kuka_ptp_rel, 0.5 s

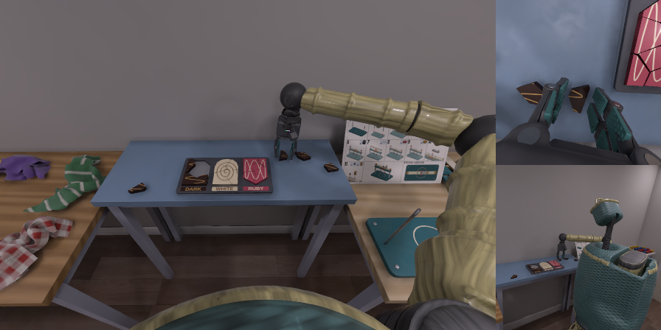R joints 95 62 85 109 -88 -88 -104, 696 -340 39, 0 0 -100, 49 87 0, 46. Torso joints 576. Head -16 44. Camera 129 -24 569, 69 -20 -69, -28 -96 0

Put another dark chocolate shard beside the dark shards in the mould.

PTP_REL {A1 -0.42, A2 0.02, A3 -0.68, A4 0.03, A5 -0.51, A6 0.93, A7 0.23}
